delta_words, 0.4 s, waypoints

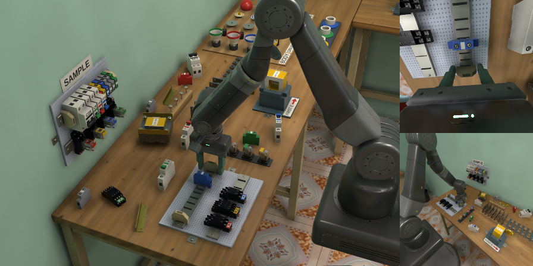R -1 1029 1111, 0 100 0, -91 -1 41, 53. Base. Camera 1058, -2 63 78, 100 3 0

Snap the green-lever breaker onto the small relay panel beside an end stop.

R left 4 up 64 near 1 ccw 2 B500500500
